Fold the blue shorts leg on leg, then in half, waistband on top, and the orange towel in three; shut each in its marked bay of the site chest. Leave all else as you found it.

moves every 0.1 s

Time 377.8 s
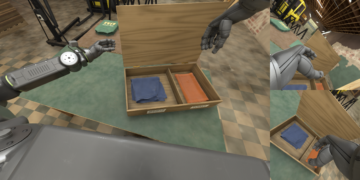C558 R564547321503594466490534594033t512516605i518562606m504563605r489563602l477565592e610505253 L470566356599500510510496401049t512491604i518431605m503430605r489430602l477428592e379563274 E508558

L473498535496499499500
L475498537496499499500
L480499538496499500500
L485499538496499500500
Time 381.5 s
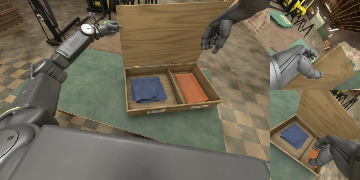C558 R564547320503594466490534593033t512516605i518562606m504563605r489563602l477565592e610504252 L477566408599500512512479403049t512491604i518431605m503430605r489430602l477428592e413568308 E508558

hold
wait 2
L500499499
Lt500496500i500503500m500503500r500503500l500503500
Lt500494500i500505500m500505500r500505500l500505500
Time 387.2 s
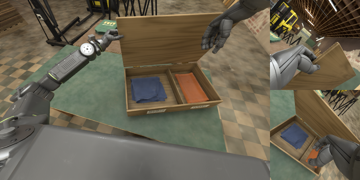C558 R564547320503594466490534593033t512516605i518562606m504563605r489563602l477565592e610504252 L481565377599500512512520403005t512472604i518455605m504454605r489453602l477451592e397582290 E508558

L503503476509501501500
L503503476508501501500
L503503476508501500500i496515493l500501500
L503503476508500500500
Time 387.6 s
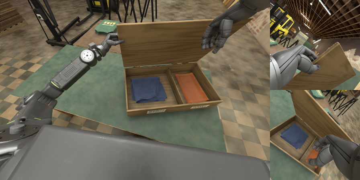C558 R564547320503594466490534593033t512516605i518562606m504563605r489563602l477565592e610504252 L482567370599500512511530405005t512472604i520456605m504454605r489454602l477452592e398590284 E508558

L503504476509500500500
L503505477509500501500t509473488i498513494l500501500
L503506477509501501500
L503507478508501501500t511473488i501512495r501504498
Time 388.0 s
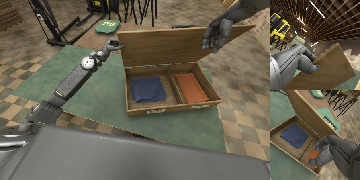C558 R564547320503594466490534593033t512516605i518562606m504563605r489563602l477565592e610504252 L483570362599500512511540409005t511472604i514455605m504454605r489454602l477453592e401600277 E508558

L503508478508500501500i503510496l500502500
L503508479508500500500e517524480
L503507478509500500500i499513494r501503499e519523479
L503508478509500500500
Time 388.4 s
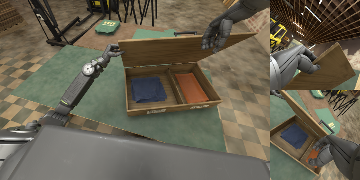C558 R564547320503594466490534593033t512516605i518562606m504563605r489563602l477565592e610504252 L484573355599500512510549414005t512472604i518456605m504455605r490454602l477454592e407609269 E508558

L503508478509500501500
L503509479508501501500
L503509479508501501500i497514493l500502499
L503508481507501500500
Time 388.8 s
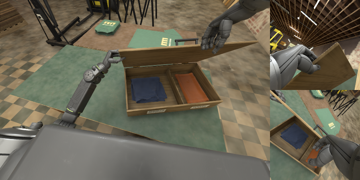C558 R564547320503594466490534593033t512516605i518562606m504563605r489563602l477565592e610504252 L484578349599500512509558419005t512473604i518456605m504455605r490454602l477454592e414616261 E508558

L502507484507500500500t511472487i498512494
L502506488505500500500i503509497l501501500
L502504491503500500500
hold
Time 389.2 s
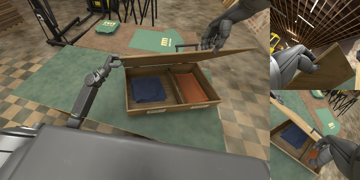C558 R564547320503594466490534593033t512516605i518562606m504563605r489563602l477565592e610504252 L485581345599500512509564424005t512473604i517456605m504455605r490455602l476454592e420620256 E508558

L501499496501500500500i500511495r500502499l501502499
hold
hold
hold
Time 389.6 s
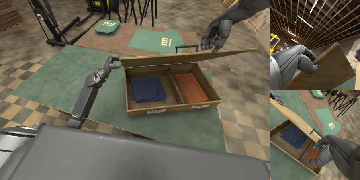C558 R564547320503594466490534593033t512516605i518562606m504563605r489563602l477565592e610504252 L485581344599500512509565424005t513473605i518456605m504455605r490455601l477455592e421620256 E508558

R498499505
R496498513501500500500
R494498524502499500500
R493498532
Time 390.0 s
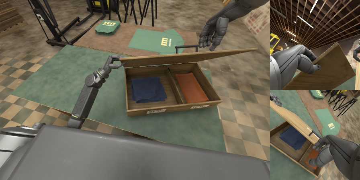C558 R563547325504594467490534594033t512516605i518562606m504563605r489563602l477565592e608504256 L485581344599500512509565424005t513473605i518456605m504455605r490455601l477455592e421620256 E508558

R492498536503499500500
R492499537503499500500e479497528
R493502537504499501500e479499527
R494506537
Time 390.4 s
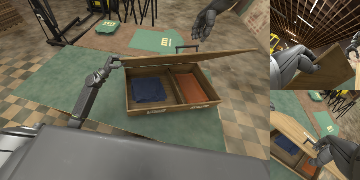C558 R560547339504595469489531594033t512516605i518562606m504563605r489563602l477565592e601503265 L485581344599500512509565424005t513473605i518456605m504455605r490455601l477455591e421620256 E508558

R495511536503500501500
R496515535503500500500 Lm499505498r500501500l502501500
R497515529503500500500
R498513521503500500500
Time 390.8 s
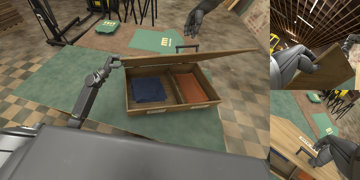C558 R558551352503596471488529595033t512516605i518562606m504563605r489563602l477565592e595506274 L485581344599500512509565424005t513473605i518456605m503455605r490454602l478455592e421620256 E508558

R499508511
hold
R501501499 Lt511471486m501504498r500502499l499501499
hold
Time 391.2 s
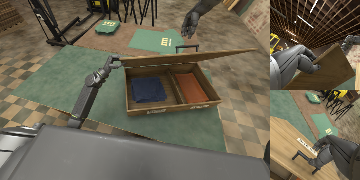C558 R558554355503596473488527595033t512516605i518562606m504563605r489563602l477565592e594507277 L485581344599500512509565424005t513473605i518456605m503455605r490454602l478455592e420620255 E508558

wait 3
R501498497
hold
R501498497
hold
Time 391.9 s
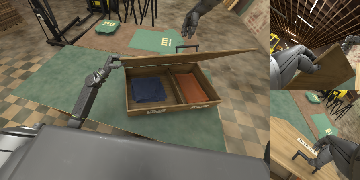C558 R558553355503596473488527596033t512516605i518562606m504563605r489563602l477565592e594507277 L485581344599500512509565424005t513473605i518456605m503455605r490455602l477455591e421620256 E508558

hold
R501502496
R502505496
R503510494
R503513494
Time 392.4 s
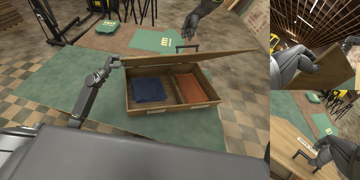C558 R558556354503596473488527596033t512516605i518562606m504563605r489563602l477565592e595507276 L485581344599500512509565424005t513473605i518456605m503455605r490455602l477455591e421620256 E508558

R503515493e504502499
R503516493
R502516493
R502516493
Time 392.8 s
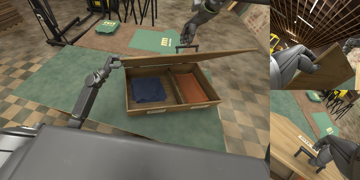C558 R559562353503596473488527596033t512516605i518562606m504563605r489563602l477565592e597509275 L485581344599500512509565424005t513473605i518456605m503455605r490455602l477455591e421620255 E508558

R501516493
R501515493
R501513493e506510502
R501510494e506511503
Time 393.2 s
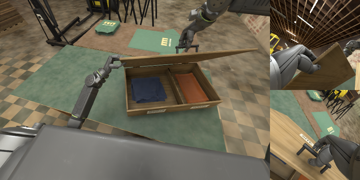C558 R559567351503596473488527596033t512516605i518562606m504563605r489563602l477565592e599510275 L485581344599500512509565424005t513473605i518456605m503455605r490455602l477455591e421620255 E508558

Re504509503
hold
hold
hold
Rt500506500i500494500m500496500r500495500l500495500 Lt509471486m500505497r500501500l501500500
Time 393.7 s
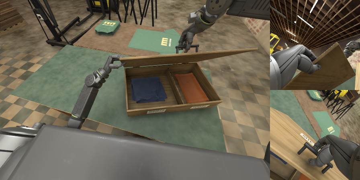C558 R559568351503596473488527596033t512517605i518562606m504563605r489563602l477564592e600512275 L485581344599500512509565424005t513473605i518456605m503455605r490455602l477455591e421620255 E508558

hold
Ri500493500m500496500r500495500l500495500
Rt500505500i500493500m500496500r500495500l500495500
Rt500504500i500493500m500496500r500495500l500495500
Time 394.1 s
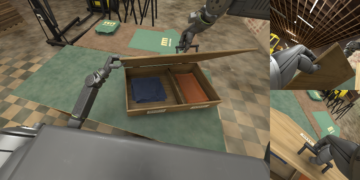C558 R559568351503596473488527596019t513523605i518553606m504557605r489556602l476558592e600512275 L485581344599500512509565424005t513473604i518456605m503455605r490454602l478454591e421620255 E508558

Rt500504500i500493499m500496500r500495500l500495500
Rt500504500i500493499m500496500r500495500l501495500
Rt500504500i500494500m500496500r500495500l501495500 Lm501505498r500502499l499500500
Rt500505500m500496500r500494500l500495500
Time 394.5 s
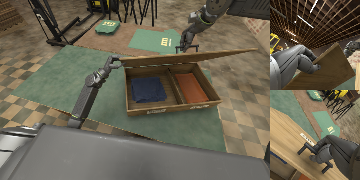C558 R559568351503596473488527596008t513528605i518545606m504552605r489550602l477551592e600512275 L485581344599500512509565424005t513473604i518456605m503455605r490454602l477454591e421620255 E508558

Rt500505500i500496500m499496500r500494500l500495500
Rt500505500m499496500r500494500l500495500
Rt500505500m500495500r500495500l500495500
Rm500495500
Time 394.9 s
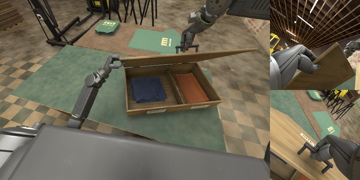C558 R559568351503596473488527596001t513532605i518544606m503547605r489543603l476546592e600512275 L485581344599500512509565424005t513473604i518456605m504455605r489454602l477454591e421620255 E508558

Rt500500499m500495500l501500500
Rt500504499i500497499m500499500r501498500l501499500
Rt502517493i499490496m500498498r500496500l501498499
Rt504529486i498484492m501495496
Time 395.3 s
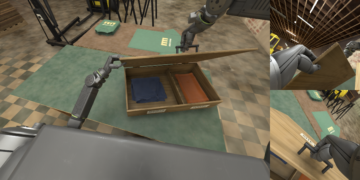C558 R559569351503596473488527595000t513534604i518542605m503543604r489540603l477546592e600512275 L485581344599500512509565424005t513473604i518456605m504455605r489454602l477454592e421620255 E508558

Rt505536479i498480490m501493496l500497499
Rt505533481
Rt505531482i497480490l501496499
Ri498478488r501499499
hold
Rl501496499 L501499497t504485495i499505498m500503499r500501500
Rt506531482i498480489 Lt500501500i500501500m500501500r500501500
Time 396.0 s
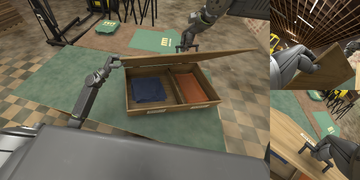C558 R559569351503596473488527596000t512537603i518542605m504541603r490538602l476546592e600512275 L485581344599500512509565424005t513472604i518455605m504455606r489454602l477454592e421620256 E508558

Rl501495498 Li500499500m500499500r500499500l500499500
Lt501501500i500499500m500498500r500498500l500498500
Rr501496498l502495498 Lt501501500i500498500m500497500r500497500l500497500
Lt501502500i500497500m500497500r500497500l500496500
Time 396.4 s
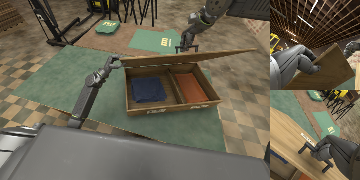C558 R559569351503596473488527596000t512537603i518542605m504541603r490538602l476546592e600513276 L485581344599500512509565424010t513475605i518454605m504453606r489452602l477452592e420620256 E508558

Rr501497498 Lt500507500i500490500m500491500r500491500l500491500
Rr500499499 Lt500511500i500485500m500486500r500488500l500486500
Lt500514500i500482500m500483500r500484500l499487501
Lt500508500l500489500
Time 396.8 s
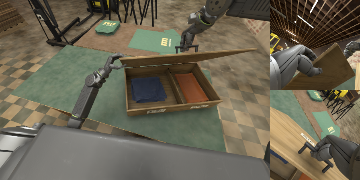C558 R559569351503596473488527596000t512537603i518542605m504541603r490537601l476546592e600513276 L485581345599500512509565424034t513485605i518439606m504439606r489440602l477438592e420620256 E508558

Lr500492500l500492500
Rt506530482r500499500
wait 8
Rt506530483
hold
L500501500
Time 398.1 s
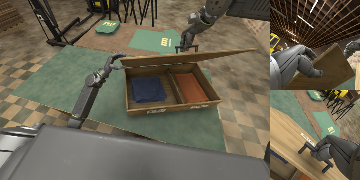C558 R559569351503596473488527596000t512537603i518542605m504541603r489537602l476546592e600513276 L485581345599500512509565424044t513489605i518433605m504433606r489432602l477431592e420620256 E508558

hold
hold
hold
Rr500499500 L493500499t500502500i500498500m500498500r500498500l500498500
Rl502494498 L485500498t500508500i500492500m500492500r500492500l501495500
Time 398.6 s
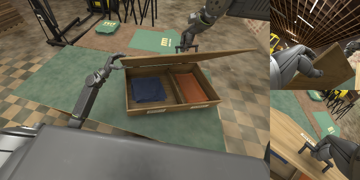C558 R559569351503596473488527596000t512537604i518542605m504541603r489537602l476546592e600513276 L485581345599500512509565424045t513489605i518432605m504432606r489432602l477430592e421620256 E508558

L474500496t500513500i500487500m500487500r500487500l501491498
Rt507530483 L466499495
L461499494l499494498
L460499494e483494490
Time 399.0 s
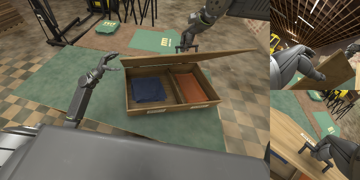C558 R559569351503596473488527596000t512536604i518542605m504540603r489538602l476545592e600513276 L474581344599500512509564424070t513502605i518420605m503420606r489419602l478423591e417619253 E508558

L459499495l499495498
L460499495
L466500496500500500500
L475499496
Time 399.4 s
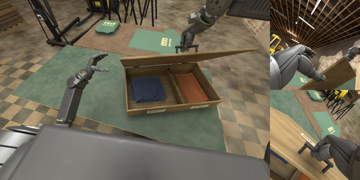C558 R559569351503596473488527595000t512536604i518542605m504540602r489538602l476545592e600513276 L460581342599500512509565424071t513502605i518419605m503420606r489419602l477418589e412617249 E508558

L486500497
hold
hold
L500499499
Rt506529483
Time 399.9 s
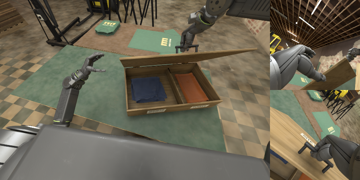C558 R559569351503596473488527595000t512536604i518542605m504540602r489538602l476545592e600513276 L457581342599500512509564424071t513502605i518419605m503420606r489419602l477418589e411617249 E508558

hold
R501500497
R501503493501501500500l503494498
R502507488502501500500
R502510484502501500500t506529484
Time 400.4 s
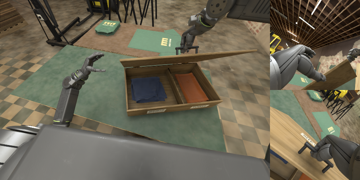C558 R559570349503597474488526596000t512536603i518541605m504540602r489538602l476545592e602513275 L457581342599500512509564424071t513502605i518419605m503420606r489419602l477418589e411617249 E508558

R503513480503501500500e515506488
R503516478503501500500e518511487
R503518477503501500500e519513486
R503519477503501500500
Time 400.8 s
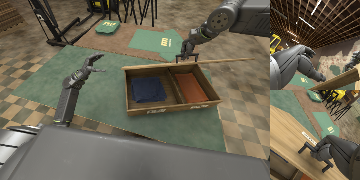C558 R560576342502598478488522597000t512536604i518541605m504540602r489537602l477545592e608516270 L457581342599500512509564424071t513502605i518419605m503420606r489419602l477418589e411617249 E508558

R503520477503501500500r501500500e517515487
R503521477503500500500e518518487
R503522478503500500500l502494497
R503522479504501500500r500499499
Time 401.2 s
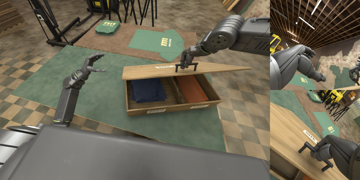C558 R561584335502598482487518598000t513536604i518541605m504540602r490538602l477545592e614522265 L457582342599500512509564424071t513502605i518419605m503420606r489419602l477418589e411617249 E508558

R503523480504501501500i498481490r501496498e513518488
R503523480504501501500e514524488
R503524481503501500500
R503524482503501500500r500499499
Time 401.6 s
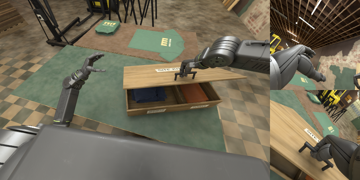C558 R562593328501599487487513598000t513536604i518541605m504540602r491536601l477545592e619529261 L457581342599500512509564424071t513502605i518419605m503420606r489419602l477418589e411617249 E508558

R503524483503501500500l501495498
R502525484504501501500t506529484
R502526484504501501500e508523491
R502526485504501500500e508523491
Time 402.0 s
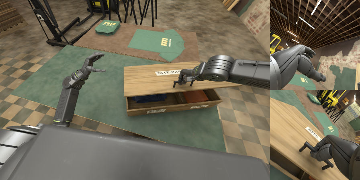C558 R563602323501600491488509599000t513536604i518541605m504540602r490536601l476544592e622536257 L457582342599500512509564424071t513502605i518419605m503420606r489419602l477418589e411617249 E508558

R502526486503501500500e506520493
R502526487503501500500
R502527488504501500500
R502528489504500501500e504521493
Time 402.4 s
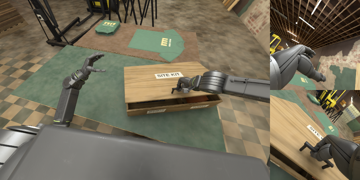C558 R563613318501600495488505599000t513536604i518541605m504540602r490536601l477544591e624543255 L457582342599500512509564424071t513502605i518419605m503420606r489419602l477418589e411617249 E508558

R502528490504500501500e503522494
R502527491503501501500
R501523493503501500500i498480489
R501519495503501500500
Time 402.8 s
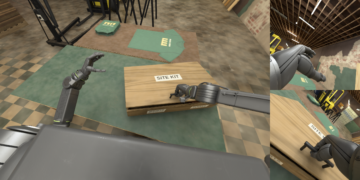C558 R563623315500600499487501599000t513536604i518541605m504540602r490536601l476544591e625550253 L457582342599500512509564424071t513502605i518419605m503420606r489419602l477418589e411617249 E508558

R501515496
R501511497502501500500
R501506498
hold
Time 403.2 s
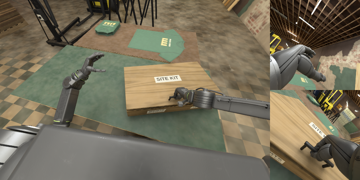C558 R564628314500600502488498599000t513536604i518541605m504540602r490536601l476544591e625553253 L457582342599500512509564424071t513502605i518419605m503420606r489419602l477418589e411617249 E508558

hold
Rr500501500
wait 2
R501500498r500499499
R501502497
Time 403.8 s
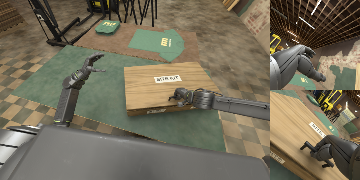C558 R564629314500600502488498599000t513536604i518541605m504540602r490536600l476544591e625553253 L457582342599500512509564424071t513502605i518419605m503420606r489419602l477418589e411617248 E508558

R501504497501501500500t506528485
R501504497l501495498
R501504497 L500499498
R501503497
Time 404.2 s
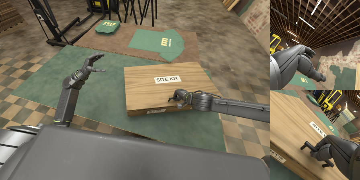C558 R564631313500600503488497599000t513537604i518541605m504540602r490536600l476544591e625555253 L457582341599500512509564424071t513502605i518419605m503420606r489419602l477418589e411617248 E508558

Rt505528485
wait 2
Rt504521490i498485493m500498499l500497499
Rt501507498i499495498m500499500l501499500
Rt500499500i499500500m500501500r500501500l500501500
Rt500499500i499501500r500502500l500501500
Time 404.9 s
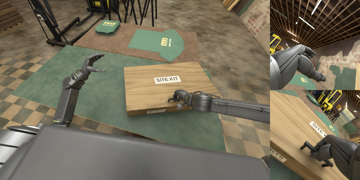C558 R564632313500600503488497599000t513534604i517544606m504540602r490537600l477547592e625555253 L456582341599500512509564424071t513502605i518419605m503420606r489419602l477418589e411617248 E508558

Rt500499499i500501499m500502500r500502500l499502500
R500497499501500500500t500499499i500501499m500503500r500502499l499502500
Rt499495500i500508500m500507501r499508501l500504499
Rt499487500i500513500m500514502r499517501l500511499
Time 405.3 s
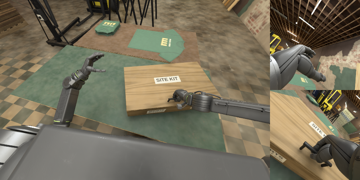C558 R564631313500600504488496599003t513531604i517548605m504545603r489544601l476550592e625555253 L456582342599500512509564424071t513502605i518419605m503420606r489419602l477418589e411617249 E508558

Rt500482500i500516500m500516502r499525501l500514500
Rt500481500i500517500m500520502r501521500l500516500
Rt500484500i500516500m499518501r501513501l500514500
Rr501509500l501509500
